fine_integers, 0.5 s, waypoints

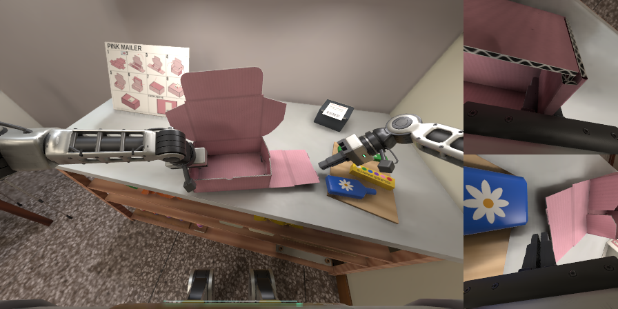R 435 -311 42, 3 64 -77, -8 77 63, 3. L 446 122 25, 42 -5 -91, -4 100 -7, 9. Base. Head 0 49. Camera 118 0 457, 66 0 -75, 0 -100 0
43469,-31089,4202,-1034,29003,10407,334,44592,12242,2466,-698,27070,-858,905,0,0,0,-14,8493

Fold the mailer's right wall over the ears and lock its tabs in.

43411,-28017,2040,-762,28966,10553,0,44568,12412,2454,-900,26959,-1824,0,7,-5,-3,-12,8492
